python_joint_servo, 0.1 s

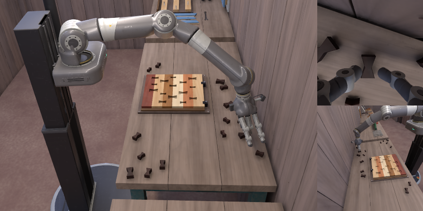R joints -7 82 -43 54 39 60 29, 801 -153 57, 15 -5 -99, 17 -98 7, 27, tips 0 -26 176, 30 122 160, 0 24 178, -30 124 157. Torso joints 957. Base. Camera 419 -1309 1077, -1 80 -60, 100 -2 -4
arm.servo_j([-0.129, 1.431, -0.751, 0.949, 0.676, 1.040, 0.514])
arm.gripper.move(0.027)
arm.move_thumb(0.000, -0.026, 0.176)
arm.move_index(0.030, 0.122, 0.160)
arm.move_middle(0.000, 0.024, 0.178)
arm.move_ring(-0.030, 0.124, 0.157)
torso.move(0.957)
base.move(0.000, 0.000, 0.000)

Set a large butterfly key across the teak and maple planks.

arm.servo_j([-0.133, 1.427, -0.749, 0.960, 0.683, 1.028, 0.511])
arm.move_index(0.030, 0.126, 0.157)
arm.move_middle(0.000, 0.025, 0.178)
